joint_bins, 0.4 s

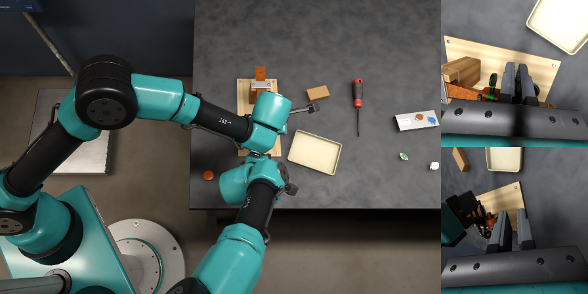R joints -15 37 102 107 -15 120, 647 -43 121, 62 19 -76, -50 -66 -57, 12. L joints -21 50 88 -49 39 21, 762 47 104, 36 6 -93, -51 -82 -25, 5. Camera 399 -198 1041, 17 27 -95, 85 -53 0

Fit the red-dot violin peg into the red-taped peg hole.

128 128 128 128 128 128 33 136 131 96 225 141 52 0
